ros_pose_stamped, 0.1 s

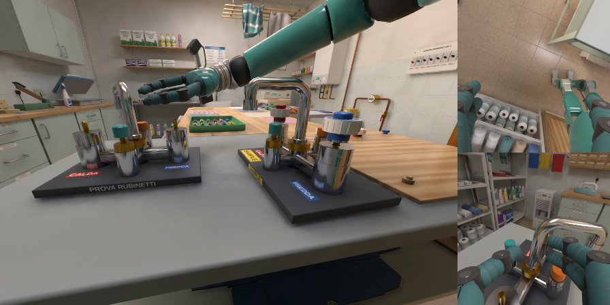R 551 -85 1006, -11 96 -26, 98 15 13, 32, tips 0 -25 145, 12 24 147, -12 24 147. L 301 380 1116, 0 0 -100, 0 -100 0, 126, tips 0 75 145, 12 -74 147, -12 -74 147. Base. Head -30 20. Camera 184 -47 1012, 81 -47 -34, -50 -87 0
right_pose: {position: {x: 0.5514, y: -0.0850, z: 1.0060}, orientation: {x: -0.485, y: -0.628, z: -0.434, w: 0.427}}
right_gripper: {position: 0.0321}
right_thumb: {thumb_x: 0.0000, thumb_y: -0.0250, thumb_z: 0.1453}
right_index: {index_x: 0.0115, index_y: 0.0241, index_z: 0.1466}
right_middle: {middle_x: -0.0115, middle_y: 0.0242, middle_z: 0.1467}
left_pose: {position: {x: 0.3010, y: 0.3799, z: 1.1163}, orientation: {x: -1.000, y: 0.000, z: -0.002, w: 0.001}}
left_gripper: {position: 0.1261}
left_thumb: {thumb_x: 0.0000, thumb_y: 0.0751, thumb_z: 0.1454}
left_index: {index_x: 0.0115, index_y: -0.0740, index_z: 0.1466}
left_middle: {middle_x: -0.0115, middle_y: -0.0740, middle_z: 0.1466}
base: {forward: 0.0000, left: 0.0000, turn_left: 0.000}
head: {pan: -0.523, tilt: 0.349}

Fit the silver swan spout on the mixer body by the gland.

right_pose: {position: {x: 0.5526, y: -0.0902, z: 1.0255}, orientation: {x: -0.391, y: -0.740, z: -0.419, w: 0.351}}
right_gripper: {position: 0.0319}
right_thumb: {thumb_x: 0.0000, thumb_y: -0.0245, thumb_z: 0.1454}
right_index: {index_x: 0.0115, index_y: 0.0236, index_z: 0.1465}
right_middle: {middle_x: -0.0115, middle_y: 0.0245, middle_z: 0.1469}
left_pose: {position: {x: 0.3009, y: 0.3801, z: 1.1163}, orientation: {x: -1.000, y: 0.000, z: -0.002, w: 0.001}}
base: {forward: 0.0000, left: -0.0002, turn_left: 0.000}
